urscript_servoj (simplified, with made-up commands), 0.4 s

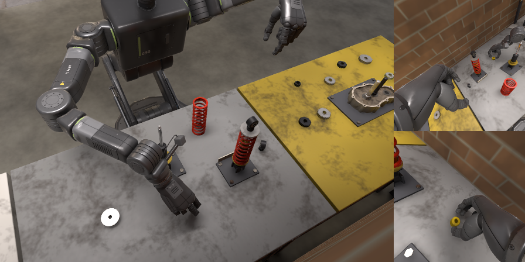R joints 104 36 -89 70 -95 54 -156, 709 -174 33, -5 17 -98, 97 26 0, 38, tips 15 21 124, 24 73 125, 6 74 125, -10 40 66, -22 39 60. L joints 145 50 -89 88 110 -83 35, 523 200 349, -7 -25 -97, -97 26 0, 33, tips 15 -14 125, 15 -79 125, 6 -44 74, -10 -40 66, -22 -39 59. Torso joints 133. Base. Camera 984 -326 831, -49 31 -81, 49 87 3
right: servoj([1.8212, 0.6320, -1.5462, 1.2241, -1.6578, 0.9342, -2.7241])
right: rq_move(155)
right: set_thumb([0.015, 0.021, 0.124])
right: set_index([0.024, 0.073, 0.125])
right: set_middle([0.006, 0.074, 0.125])
right: set_ring([-0.010, 0.040, 0.066])
right: set_little([-0.022, 0.039, 0.060])
left: servoj([2.5347, 0.8661, -1.5483, 1.5294, 1.9267, -1.4571, 0.6076])
left: rq_move(168)
left: set_thumb([0.015, -0.014, 0.125])
left: set_index([0.015, -0.079, 0.125])
left: set_middle([0.006, -0.044, 0.074])
left: set_ring([-0.010, -0.040, 0.066])
left: set_little([-0.022, -0.039, 0.059])
set_torso([0.133])
set_base([0.000, 0.000, 0.0000])

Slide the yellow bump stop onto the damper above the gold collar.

right: servoj([1.8070, 0.6291, -1.5503, 1.2235, -1.6674, 0.9195, -2.7197])
right: rq_move(188)
right: set_thumb([0.015, 0.027, 0.124])
right: set_index([0.024, 0.066, 0.125])
right: set_middle([0.006, 0.067, 0.125])
right: set_ring([-0.010, 0.040, 0.065])
right: set_little([-0.021, 0.039, 0.059])
left: set_thumb([0.015, -0.014, 0.124])
left: set_ring([-0.010, -0.040, 0.065])
left: set_little([-0.021, -0.039, 0.059])
